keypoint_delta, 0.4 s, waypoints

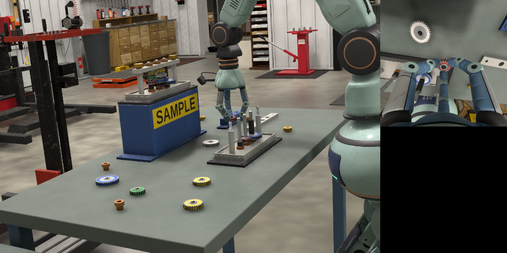R 99 361 1597, 0 100 0, 76 0 65, 19, tips 0 -17 146, 15 9 146, -15 9 146. Base. Camera 438, -2 23 97, 100 8 0

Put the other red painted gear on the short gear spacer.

R501500501510500509488500490t500516492i480489488m520488488 B505510500
